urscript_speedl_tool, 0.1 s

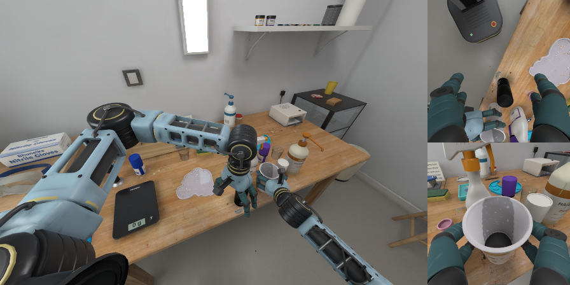R 242 520 399, 1 42 91, 100 0 -1, 68, tips 19 -44 131, 19 41 131, -19 39 131, -19 -42 131. L 66 428 254, 0 100 0, -71 0 71, 112, tips 19 66 131, 19 -66 131, -19 -66 131, -19 66 131. Base. Head 23 39. Camera 618, 0 63 78, 100 0 0

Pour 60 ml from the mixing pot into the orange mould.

speedl(in_tool([-0.020, -0.001, 0.011, -0.03, 0.00, 0.02]), a=5) # right
rq_move(133) # right
set_thumb([0.000, 0.000, 0.000]) # right
set_index([0.000, 0.000, 0.000]) # right
set_middle([0.000, 0.000, 0.000]) # right
set_ring([0.000, 0.000, 0.000]) # right
speedl(in_tool([0.000, 0.000, 0.000, 0.00, 0.00, 0.00]), a=5) # left
rq_move(0) # left
set_thumb([0.000, 0.000, 0.000]) # left
set_index([0.000, 0.000, 0.000]) # left
set_middle([0.000, 0.000, 0.000]) # left
set_ring([0.000, 0.000, 0.000]) # left
set_base([0.000, 0.000, 0.00])
set_head([0.00, 0.00])
